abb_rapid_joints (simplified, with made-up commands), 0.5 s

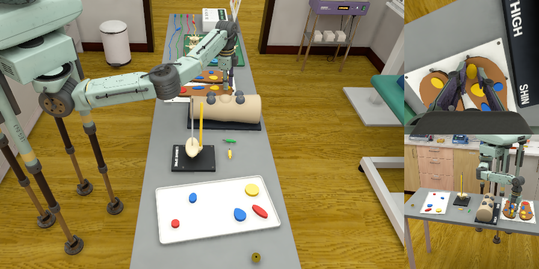R joints -31 99 -85 61 89 -98 77, 553 574 43, 10 2 -100, 26 -97 1, 23. Torso joints 533. Base. Camera 1093 -448 798, -40 62 -68, 83 56 3
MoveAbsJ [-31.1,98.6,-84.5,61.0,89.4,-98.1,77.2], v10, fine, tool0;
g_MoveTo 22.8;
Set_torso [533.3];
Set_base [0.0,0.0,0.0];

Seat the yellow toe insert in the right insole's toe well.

MoveAbsJ [-30.7,97.7,-84.7,61.8,88.8,-97.4,77.3], v10, fine, tool0;
g_MoveTo 17.3;
Set_base [0.0,-0.1,0.0];
